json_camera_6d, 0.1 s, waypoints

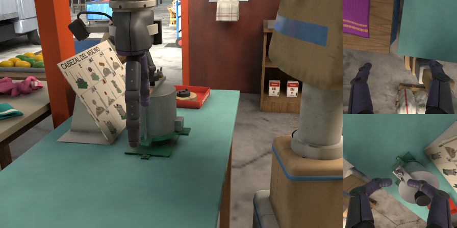R -82 -93 1055, 4 93 35, -52 -28 80, 30, tips 0 -24 130, 0 23 130. L -45 1 544, 3 93 36, 3 -36 93, 126, tips 0 75 146, 0 -74 147. Base. Camera 522, -3 -93 -36
{"right": {"position": [-0.082, -0.093, 1.055], "rotation": [-0.852, 0.214, -0.477, -0.522, -0.285, 0.804], "gripper": 0.030, "thumb": [0.000, -0.024, 0.130], "index": [0.000, 0.023, 0.130]}, "left": {"position": [-0.045, 0.001, 0.544], "rotation": [-0.999, 0.021, 0.037, 0.027, -0.359, 0.933], "gripper": 0.126, "thumb": [0.000, 0.075, 0.146], "index": [0.000, -0.074, 0.147]}, "base": [0.000, 0.000, 0.000]}

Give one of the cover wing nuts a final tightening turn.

{"right": {"position": [-0.081, -0.088, 1.057], "rotation": [-0.851, 0.213, -0.481, -0.525, -0.283, 0.803], "gripper": 0.030, "thumb": [0.000, -0.024, 0.130], "index": [0.000, 0.023, 0.130]}, "left": {"position": [-0.045, 0.001, 0.545], "rotation": [-0.999, 0.020, 0.037, 0.027, -0.358, 0.933], "gripper": 0.126, "thumb": [0.000, 0.075, 0.146], "index": [0.000, -0.074, 0.147]}, "base": [0.000, 0.000, 0.000]}
